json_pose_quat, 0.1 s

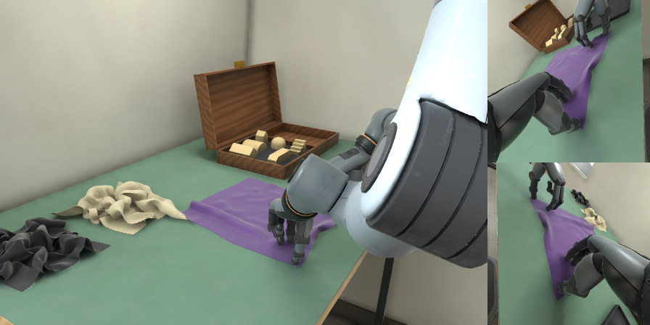R 311 -154 800, 4 6 -100, 71 70 7, 44, tips 17 16 123, 26 77 125, 6 77 125, -13 40 67. L 317 89 799, 5 -6 -100, -70 71 -8, 44, tips 16 -16 123, 26 -77 125, 6 -77 125, -13 -40 67. Base. Camera 42 745 1224, 48 -81 -34, -85 -52 4
{"right": {"position": [0.311, -0.154, 0.800], "rotation": [0.009, 0.387, 0.921, 0.035], "gripper": 0.044, "thumb": [0.017, 0.016, 0.123], "index": [0.026, 0.077, 0.125], "middle": [0.006, 0.077, 0.125], "ring": [-0.013, 0.040, 0.067]}, "left": {"position": [0.317, 0.089, 0.799], "rotation": [0.012, -0.377, 0.925, -0.039], "gripper": 0.044, "thumb": [0.016, -0.016, 0.123], "index": [0.026, -0.077, 0.125], "middle": [0.006, -0.077, 0.125], "ring": [-0.013, -0.040, 0.067]}, "base": [0.000, 0.000, 0.000]}

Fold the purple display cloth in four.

{"right": {"position": [0.311, -0.154, 0.797], "ring": [-0.013, 0.040, 0.066]}, "left": {"position": [0.317, 0.088, 0.797], "thumb": [0.017, -0.016, 0.123]}}
